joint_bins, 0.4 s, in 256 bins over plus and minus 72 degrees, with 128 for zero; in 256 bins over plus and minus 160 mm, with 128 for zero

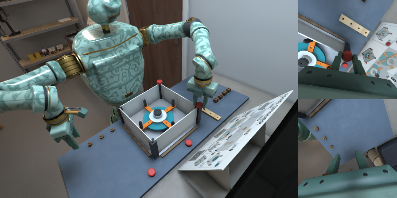R joints 128 76 -106 117 -120 118 -69, 421 -373 1000, 0 -1 -100, 94 -35 0, 46. L joints 116 21 -110 72 -101 97 -58, 598 136 955, 0 0 -100, 97 25 0, 32. Torso joints 258. Base. Camera 893 -313 1452, -65 40 -65, 62 78 -13

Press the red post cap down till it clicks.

128 128 128 128 128 128 128 106 129 128 128 128 128 129 128 94 128 128 128 128
